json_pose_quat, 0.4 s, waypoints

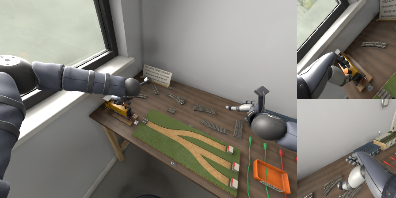R 499 -402 192, 74 20 -64, 26 -97 0, 75, tips 15 2 124, 21 92 125, 4 92 125, -12 93 122, -28 94 107. L 565 123 119, 0 0 -100, -74 -67 0, 22, tips 15 -28 125, 24 -65 125, 7 -66 125, -10 -40 66, -21 -39 59. Base. Camera 131 0 613, 70 0 -72, 0 -100 0
{"right": {"position": [0.499, -0.402, 0.192], "rotation": [0.054, -0.898, -0.118, -0.421], "gripper": 0.075, "thumb": [0.015, 0.002, 0.124], "index": [0.021, 0.092, 0.125], "middle": [0.004, 0.092, 0.125], "ring": [-0.012, 0.093, 0.122], "little": [-0.028, 0.094, 0.107]}, "left": {"position": [0.565, 0.123, 0.119], "rotation": [0.000, -0.914, 0.405, 0.000], "gripper": 0.022, "thumb": [0.015, -0.028, 0.125], "index": [0.024, -0.065, 0.125], "middle": [0.007, -0.066, 0.125], "ring": [-0.010, -0.040, 0.066], "little": [-0.021, -0.039, 0.059]}, "base": [0.000, 0.000, 0.000]}

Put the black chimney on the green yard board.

{"right": {"position": [0.499, -0.401, 0.191], "gripper": 0.076, "thumb": [0.015, 0.001, 0.124]}, "left": {"position": [0.564, 0.123, 0.118], "rotation": [-0.001, -0.658, 0.753, -0.001], "thumb": [0.015, -0.029, 0.125], "index": [0.024, -0.066, 0.125], "little": [-0.022, -0.040, 0.059]}}
